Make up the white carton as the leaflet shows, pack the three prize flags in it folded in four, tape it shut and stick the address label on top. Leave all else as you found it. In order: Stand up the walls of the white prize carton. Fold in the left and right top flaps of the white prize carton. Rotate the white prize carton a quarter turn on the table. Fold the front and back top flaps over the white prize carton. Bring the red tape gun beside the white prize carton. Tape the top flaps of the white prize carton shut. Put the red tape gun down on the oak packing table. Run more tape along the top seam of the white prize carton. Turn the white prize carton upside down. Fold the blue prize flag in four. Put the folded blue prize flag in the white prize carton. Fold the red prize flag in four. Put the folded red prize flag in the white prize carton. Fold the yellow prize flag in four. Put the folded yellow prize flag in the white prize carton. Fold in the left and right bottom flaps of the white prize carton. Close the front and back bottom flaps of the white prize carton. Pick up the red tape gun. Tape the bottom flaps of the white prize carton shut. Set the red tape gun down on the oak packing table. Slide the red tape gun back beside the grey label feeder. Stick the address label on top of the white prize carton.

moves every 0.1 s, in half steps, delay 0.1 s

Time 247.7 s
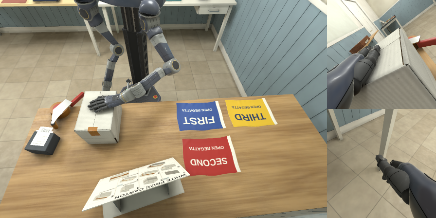C557 R376806443530590467410515459000t564596580i523581605m505584611r486578606l468568591e411700516 L420702378456589488586546524028t551395574i527357596m504347602r482355597l460377585e516679445

R483496541508526507500e495502539
R474486535504528512500e492502539
R466476528498530517500e488504540
R460464520490530520500e483504541
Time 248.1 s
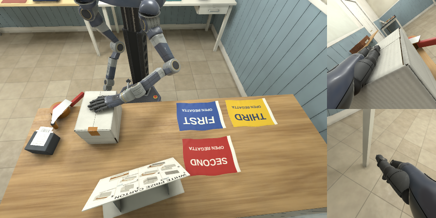C557 R372805452517593467402511481000t564596580i523581605m505584611r486578606l468568591e410700527 L420702378456589488586546524028t551395574i527357596m504347602r482355597l460377585e516679445

R459450509481530522500e482504539
R459438499473528523500e478504537
R460426490464526525500e473504533
R467414483457524526500e470504530
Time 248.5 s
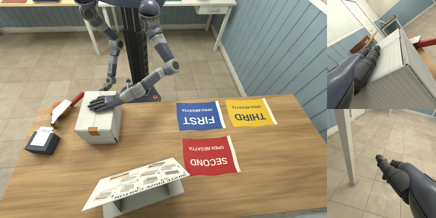C557 R362792453492587451400492503000t564596580i523581605m505584611r486578606l468568591e405701536 L420702378456589488586546524028t551395574i527357596m504347602r482355597l460377585e516679445

R476406478450518523500e471504527
R486402475445514520500e470502523
R496400475441508515500e470502520
R504400479441504512500e471502517
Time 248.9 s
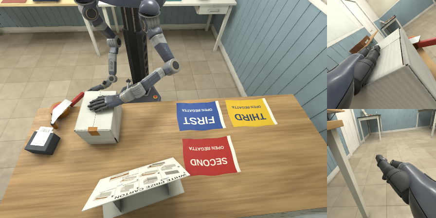C557 R357773447473563428404481520000t564596580i523581605m505584611r486578606l468568591e400701540 L420702378456589488586546524028t551395574i527357596m504347602r482355597l460377585e516679445

R511404484443502508500e471504515
R514412489446498506500e473504511
R518420491450496503500e475502507
R519430495456494501500e480502503
